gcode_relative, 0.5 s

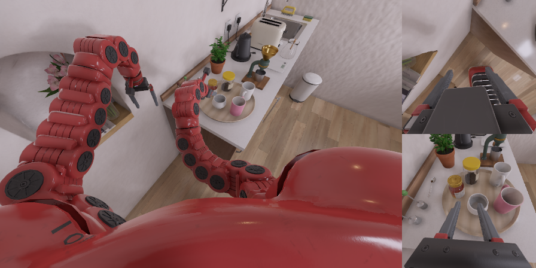R 711 -167 158, 59 -49 -65, -68 -73 -8, 40. L 655 170 177, 0 0 -100, 0 -100 0, 80. Camera 151 -11 671, 50 -9 -86, -17 -98 0

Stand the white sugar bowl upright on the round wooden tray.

T1 G91 G1 X-2.0 Y2.9 Z3.1 A0.0 B-0.1 C0.2 S40.3
T2 G91 G1 X-0.1 Y0.2 Z0.0
